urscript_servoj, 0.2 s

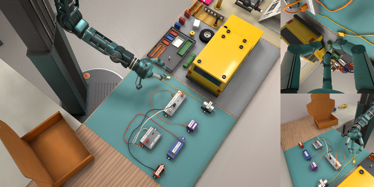R joints 31 -19 93 -35 3 -99, 432 -123 891, 79 9 -61, -38 85 -37, 30, tips 0 -24 152, 20 12 152, -20 12 152. Torso joints 811. Base. Camera 318 -731 2056, 0 39 -92, 100 -1 0
servoj([0.5377, -0.3255, 1.6199, -0.6113, 0.0529, -1.7289])
rq_move(203)
set_thumb([0.000, -0.024, 0.152])
set_index([0.020, 0.012, 0.152])
set_middle([-0.020, 0.012, 0.152])
set_torso([0.811])
set_base([0.000, 0.000, 0.0000])

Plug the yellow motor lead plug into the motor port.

servoj([0.5259, -0.3123, 1.5444, -0.5552, 0.2406, -2.1048])
set_thumb([0.000, -0.023, 0.152])
set_index([0.021, 0.013, 0.152])
